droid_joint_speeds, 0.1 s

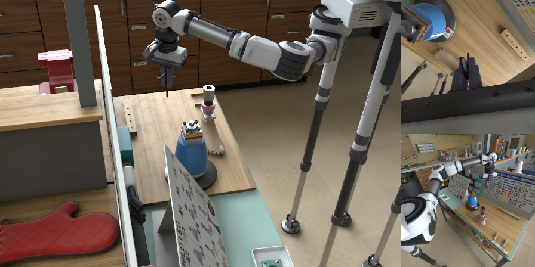R joints -51 104 80 86 -104 -99 -93, 788 56 1088, 1 -1 -100, 82 -58 2, 4. Torso joints 666. Base. Camera 988 1281 1865, -19 -76 -62, -97 23 3

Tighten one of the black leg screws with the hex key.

[-0.62, 0.05, -0.07, 0.19, -0.09, -0.03, -0.66, 1.00, -0.004, 0.000, 0.000, 0.00]
